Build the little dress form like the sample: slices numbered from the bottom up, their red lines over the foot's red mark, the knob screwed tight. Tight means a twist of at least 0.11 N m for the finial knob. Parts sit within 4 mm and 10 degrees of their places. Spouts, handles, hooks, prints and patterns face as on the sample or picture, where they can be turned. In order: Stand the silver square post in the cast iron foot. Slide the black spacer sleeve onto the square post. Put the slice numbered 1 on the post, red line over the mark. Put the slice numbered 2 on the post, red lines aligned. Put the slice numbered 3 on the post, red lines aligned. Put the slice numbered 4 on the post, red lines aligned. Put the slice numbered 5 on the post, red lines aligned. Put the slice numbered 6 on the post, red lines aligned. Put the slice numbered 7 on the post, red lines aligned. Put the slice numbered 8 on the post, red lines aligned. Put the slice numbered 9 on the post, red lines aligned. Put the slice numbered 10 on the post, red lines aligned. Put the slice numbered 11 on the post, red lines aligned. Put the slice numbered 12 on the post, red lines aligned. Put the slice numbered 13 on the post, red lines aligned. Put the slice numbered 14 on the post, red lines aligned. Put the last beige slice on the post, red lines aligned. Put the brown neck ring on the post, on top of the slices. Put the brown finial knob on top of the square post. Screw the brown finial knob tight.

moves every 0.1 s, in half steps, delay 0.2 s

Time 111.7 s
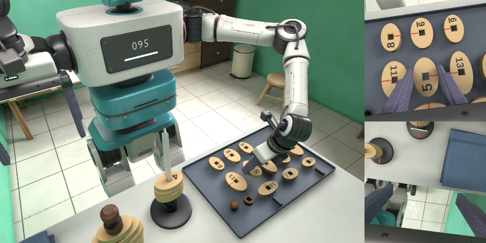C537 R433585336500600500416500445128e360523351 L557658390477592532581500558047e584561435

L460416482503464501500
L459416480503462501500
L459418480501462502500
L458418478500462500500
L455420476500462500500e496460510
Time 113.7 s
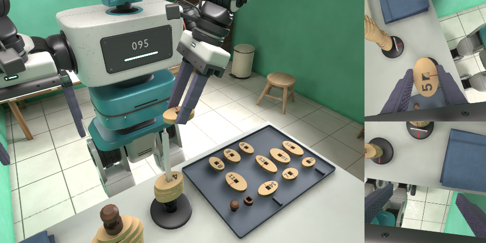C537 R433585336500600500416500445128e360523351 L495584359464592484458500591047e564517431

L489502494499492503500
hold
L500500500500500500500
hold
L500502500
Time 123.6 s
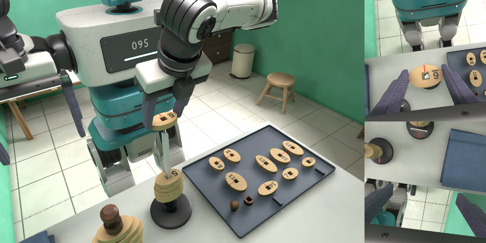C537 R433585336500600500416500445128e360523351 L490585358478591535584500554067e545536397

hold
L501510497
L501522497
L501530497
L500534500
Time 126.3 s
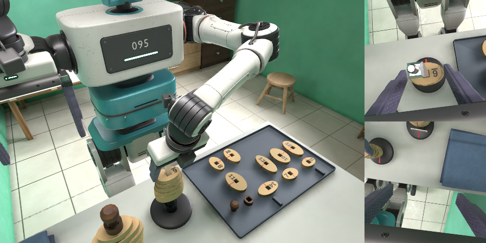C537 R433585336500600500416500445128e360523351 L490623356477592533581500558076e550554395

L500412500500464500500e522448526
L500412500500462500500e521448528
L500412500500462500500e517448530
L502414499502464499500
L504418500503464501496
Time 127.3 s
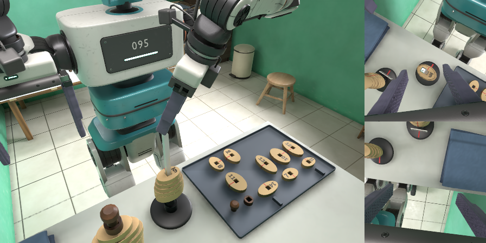C537 R433585336500600500416500445128e360523351 L494585357461592511527500596072e561533410

L540534513500464500500e542502554
L543534514500464500500e538502555
L545536514500462500500e537508556
L547538513500462500500e531510554
L550538511500464500500e529510553
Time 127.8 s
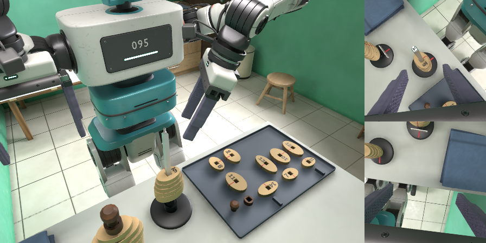C537 R433585336500600500416500445128e360523351 L505594361460591497492500600072e572534425

L553538512500464500500e527510554
L553538512502464499500
L555538512502464499500
L557540513500462500500
L556540514500462500500
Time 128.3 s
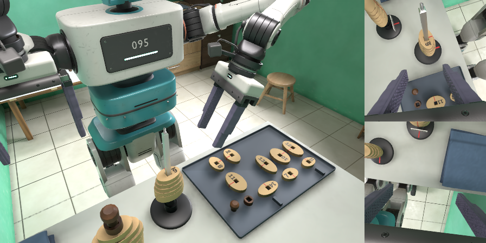C537 R433585336500600500416500445128e360523351 L519605365463591483457500591072e580537440

L556538514500464500500
L556538514500464500500
L556540514500464500500e506508545
L557540513501462497500e506512539
L557538513501462497500e506514541
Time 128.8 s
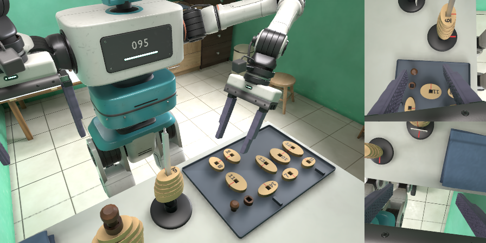C537 R433585336500600500416500445128e360523351 L534616369471591471428499570072e585542454

L556540515500464500500
L556540515500464500500
L556540515500462500500e505530537
L558538515500462500500e504534535
L558538515502464499500
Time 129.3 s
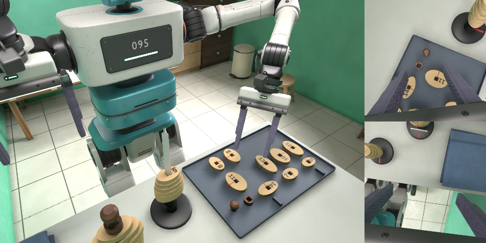C537 R433585336500600500416500445128e360523351 L550627373483591462408500540072e586546465

L558538515501464497500
L556540515499462498500e500528526
L557540517500462500500e500530526
L560540518500462500500
L559538516499462498500
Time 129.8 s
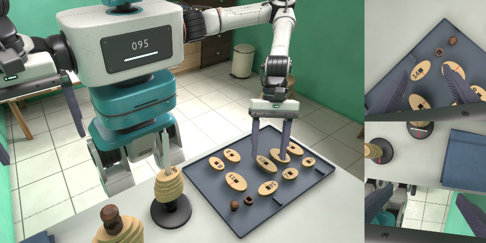C537 R433585336500600500416500445128e360523351 L566638377498591459400500505072e586554473

L557540517502464499500
L557540517502464499500
L557540517500462500500
L555538518500462500500
L553542517499466498500
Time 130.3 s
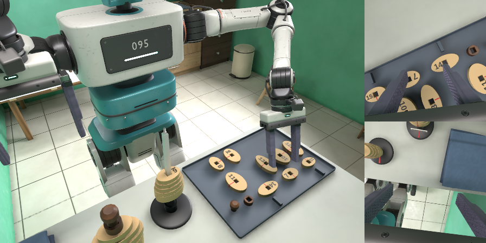C537 R433585336500600500416500445128e360523351 L582649382512592462405500469072e586560477

L545546514499472498500
L528542510500482500500
L510534504
L501518502
L500504500
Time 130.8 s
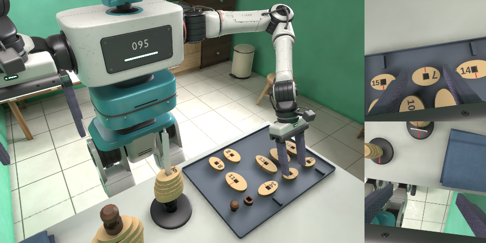C537 R433585336500600500416500445128e360523351 L594661386522591466416500446072e587563475

hold
L500500500
L500502500500498500500
L500512500
L499522498
L499528498
L498526501
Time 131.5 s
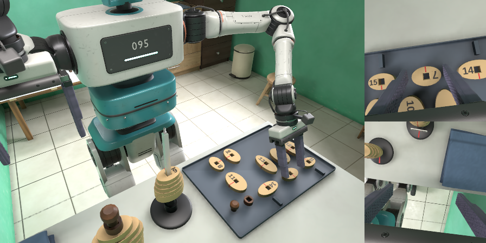C537 R433585336500600500416500445128e360523351 L594664386522591466416500446072e587564473

L500514500
hold
L500500500
L500500500500500500460
L500500500500500500460
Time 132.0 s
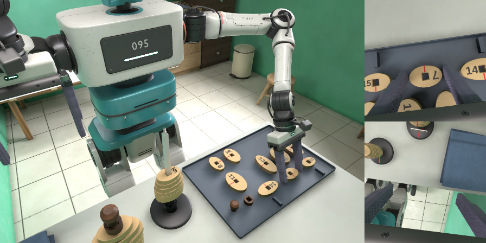C537 R433585336500600500416500445128e360523351 L594669386522591466416500446072e587566471

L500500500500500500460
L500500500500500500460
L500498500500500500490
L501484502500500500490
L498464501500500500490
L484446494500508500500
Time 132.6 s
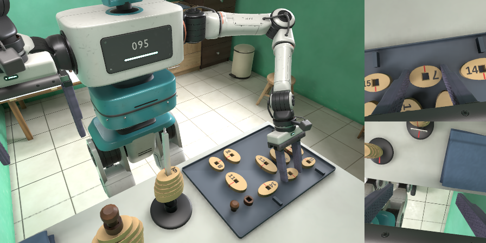C537 R433585336500600500416500445128e360523351 L593669386522591466416500446064e587566471

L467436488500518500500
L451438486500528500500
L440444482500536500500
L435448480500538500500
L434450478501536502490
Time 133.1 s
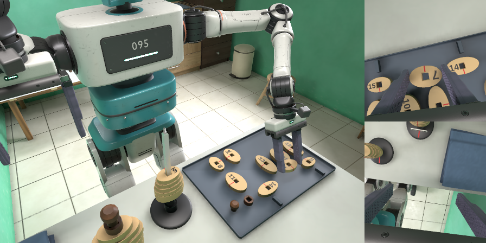C537 R433585336500600500416500445128e360523351 L587654383518591463410500457065e586563476

L434448478501536502490
L433450480500538500490e501474482
L436450481500538500500e502476484
L438452483500536500500e501482482
L441454484501536502500
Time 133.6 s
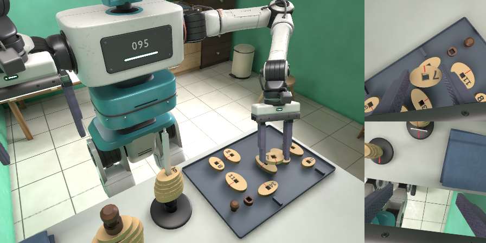C537 R433585336500600500416500445128e360523351 L569640378504591459400500492064e587558475

L443454483501538502500
L445456484500538500500
L448460485500536500500
L451462486500536500500
L453464487500538500500
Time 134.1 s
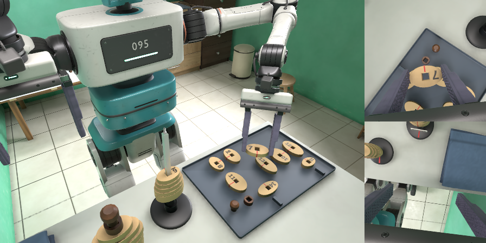C537 R433585336500600500416500445128e360524351 L552627373489591461404500527064e587553468

L457468490501538502500
L459470491501536502500
L461472490498536501500e496482469
L464474491500536500500e498486468
L468474492500536500500e496492465
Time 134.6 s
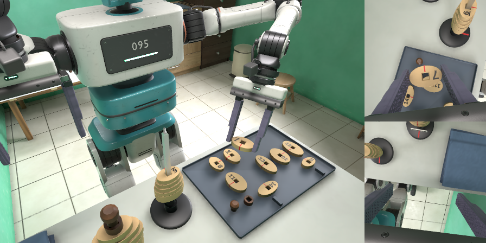C537 R433585336500600500416500445128e360523351 L540617370476591468419500559064e587549460

L469476493500538500500e495492467
L469476493500538500500
L470476495500536500500
L470478495500536500500
L472476495500536500500
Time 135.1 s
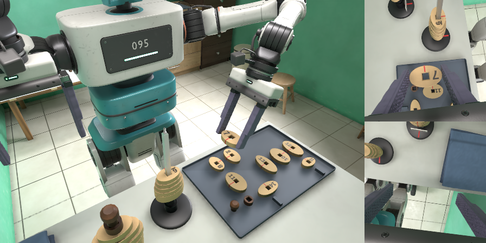C537 R433585336500600500416500445128e360523351 L530610367466591478446500584064e585546450

L472476495500538500500
L469476493500538500500
L469476493500536500500
L472478495500536500500
L472478496500536500500e480488458
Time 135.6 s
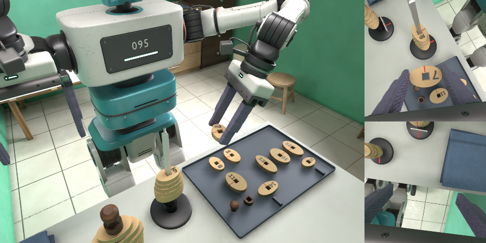C537 R433585336500600500416500445128e360523351 L522603366461591491479500598064e582545439

L472476496501536502500e478486457
L472474495500536500500
L472476495500536500500
L472478495500536500500
L474478494500538500500
